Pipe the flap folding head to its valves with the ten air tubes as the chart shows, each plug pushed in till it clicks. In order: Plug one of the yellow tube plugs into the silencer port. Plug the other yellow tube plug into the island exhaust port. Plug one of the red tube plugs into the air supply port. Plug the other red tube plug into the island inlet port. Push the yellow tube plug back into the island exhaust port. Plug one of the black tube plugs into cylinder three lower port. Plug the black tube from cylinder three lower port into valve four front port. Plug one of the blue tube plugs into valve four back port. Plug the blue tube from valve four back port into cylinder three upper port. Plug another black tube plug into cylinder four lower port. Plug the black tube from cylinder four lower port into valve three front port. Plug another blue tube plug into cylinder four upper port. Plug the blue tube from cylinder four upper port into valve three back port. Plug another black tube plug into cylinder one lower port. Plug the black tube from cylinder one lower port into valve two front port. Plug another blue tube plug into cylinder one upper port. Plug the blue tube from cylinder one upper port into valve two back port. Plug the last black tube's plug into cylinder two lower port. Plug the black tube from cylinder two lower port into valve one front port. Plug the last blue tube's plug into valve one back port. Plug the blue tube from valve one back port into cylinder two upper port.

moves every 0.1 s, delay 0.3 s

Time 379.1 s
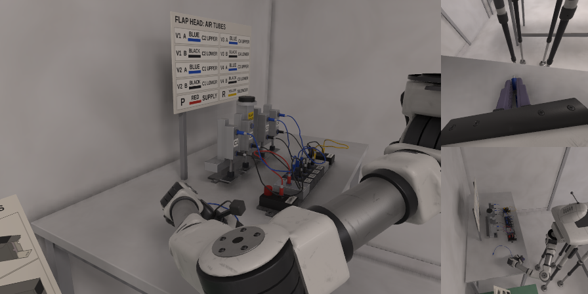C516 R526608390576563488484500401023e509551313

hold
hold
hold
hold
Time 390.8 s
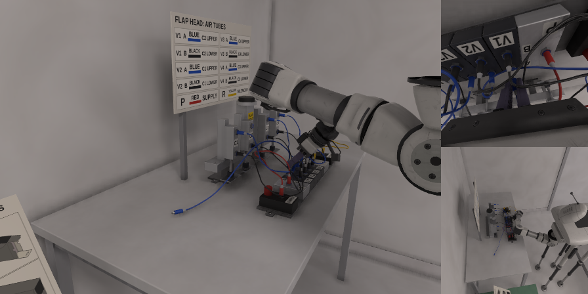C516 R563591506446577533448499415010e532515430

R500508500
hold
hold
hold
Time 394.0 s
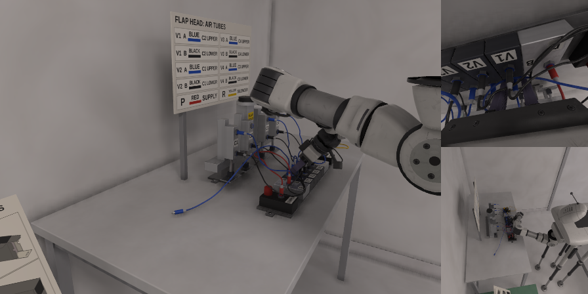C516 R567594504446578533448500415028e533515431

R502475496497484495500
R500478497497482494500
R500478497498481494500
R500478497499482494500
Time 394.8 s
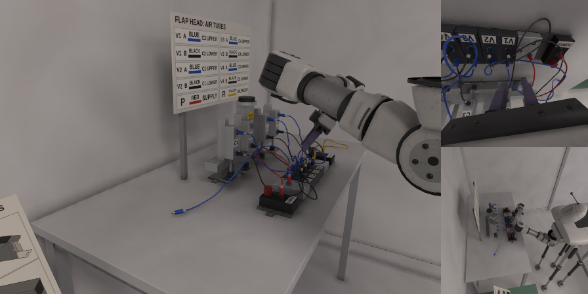C516 R572570499449585508484500401028e538508432

R498481497501482494500e502487497
R496483496501482494500e501484495
R494485496501482494500
R492488495502482494500
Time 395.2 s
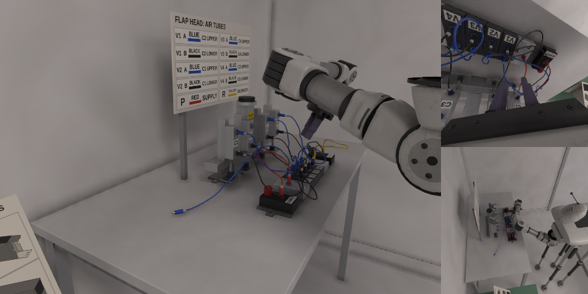C516 R573561498457590495512500401028e539505432

R490491495502482494500
R488493494502481494500
R486495493503481495500
R484497492504482495500
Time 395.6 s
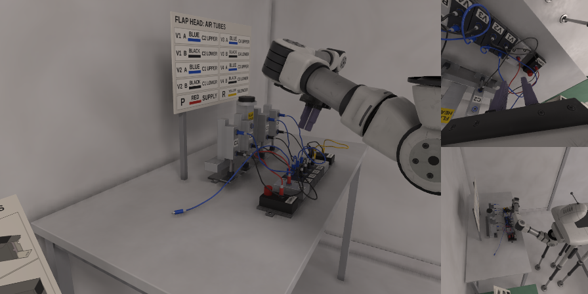C516 R570555496466593487535500406028e538502430

R483499492504482495500
R481500492504482495500
R481500492504482496500
R481501492504482496500
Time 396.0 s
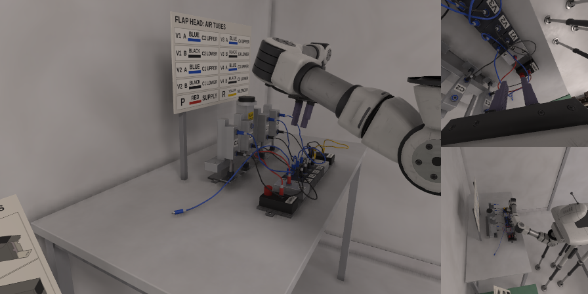C516 R563553493480597484562500422028e529502423

R480501492505482496500
R480500492505482496500
R480500492505481497500
R480500493506482498500e482505479
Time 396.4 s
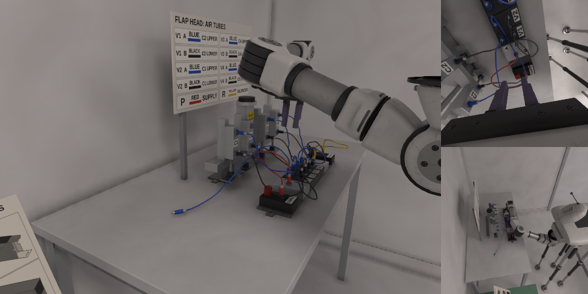C516 R555553489490599486581500442028e520503415

R480500493506482498500e482506477
R479500493506482498500e484503477
R479500493506482498500
R479500493506482499500
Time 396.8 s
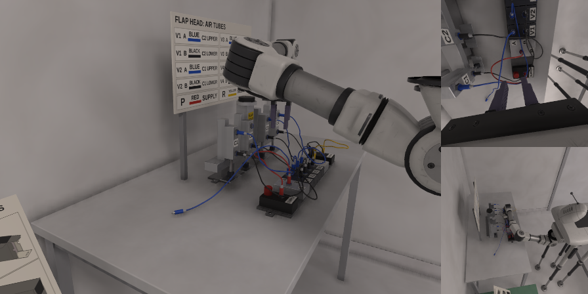C516 R546553486497600493594500466028e513504405

R479500493506482500500
R479500493506482500500
R479500493506482500500
R480500494506483500500
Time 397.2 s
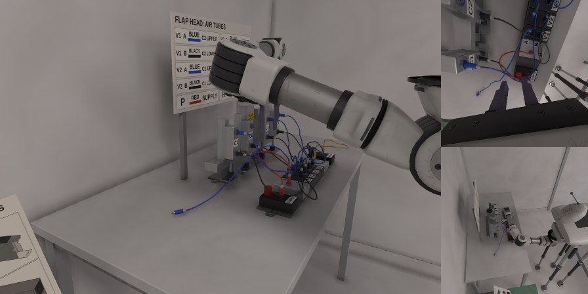C516 R537553483500600502600500493028e507504395

R487500496504489500500
hold
hold
hold
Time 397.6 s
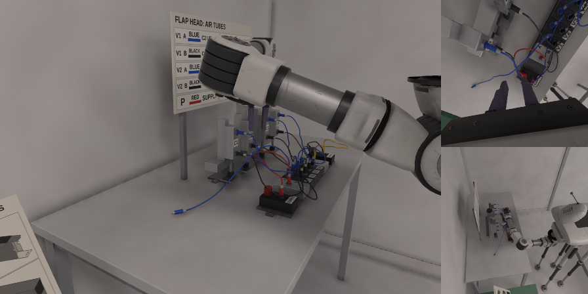C516 R529553480499599511598499518028e504503387

R491501497502492501500
R482502494505485502500
R478503493506482502500
R479504493506482502500
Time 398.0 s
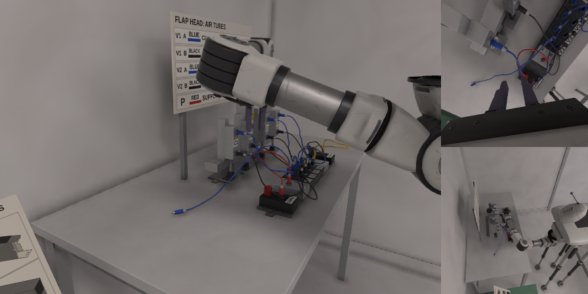C516 R528553480498599511598499521028e504503386

R480505493505481503500
R480506494505481504500e495506487
R481507494505482504500e493514489
R481508493505482504500e495509490
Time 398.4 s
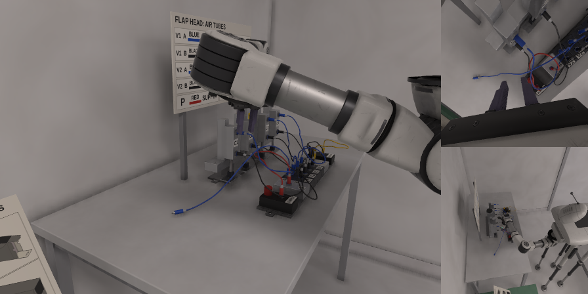C516 R520554478492598518590500543028e502502379

R481509493505482504500
R481510493504482504500
R481511493504482505500
R482511493503482505500
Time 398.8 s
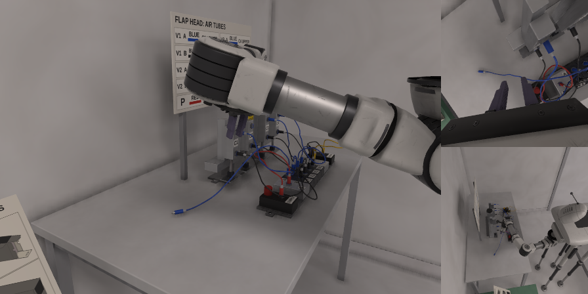C516 R510558474479595522572500569028e500505373

R483512493503482505500
R483514493503482506500
R484515493502482506500
R484515493502482506500
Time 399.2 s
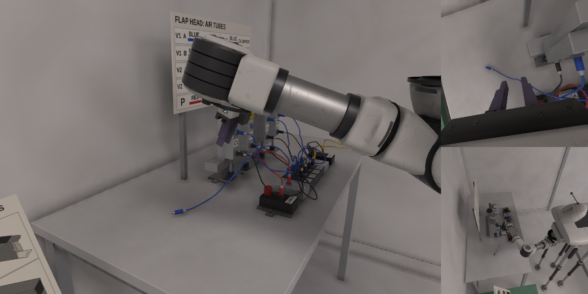C516 R502562471467592520551500586028e500504372

R484516493502481506500
R485517492501481506500
R485517492500482507500
R485517492500482507500
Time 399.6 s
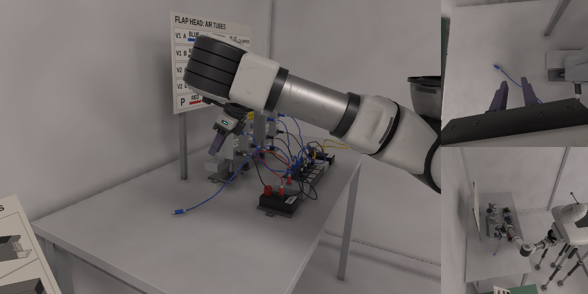C516 R495569468455588512526500597028e500504374

R486517493500482506500
R486517492499482506500
R486517492499482507500
R487516491498482507500
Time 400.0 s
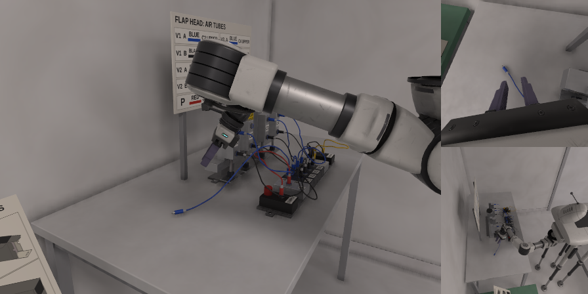C516 R489576465445583499498500600028e501507381

R488515492498482506500e505506520
R489517493498483505500e505508519
R489523493499488504500e502513513
R489529493499494502500
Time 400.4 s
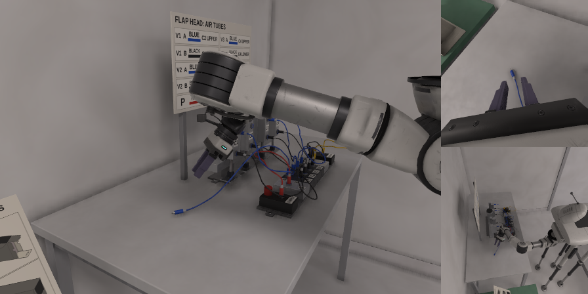C516 R483583461440577482471500596028e502511389

R491527495
R494521497
R497512499
R499504500
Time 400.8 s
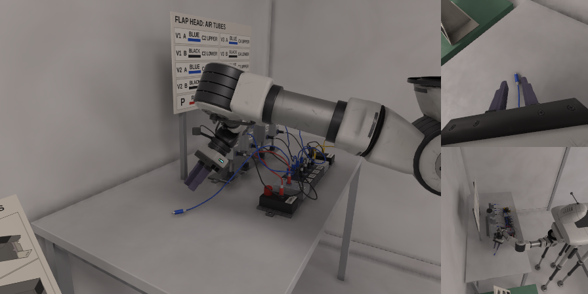C516 R478594459440574471457500590028e502517392

hold
hold
hold
hold
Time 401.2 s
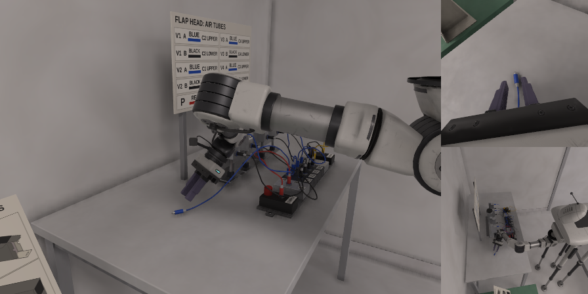C516 R477598458440574471457500590028e502519392

hold
R493507498500501500490
R487516495500502500500
R487521495500502500500
R491521497500502500500
R496517499
R499512499
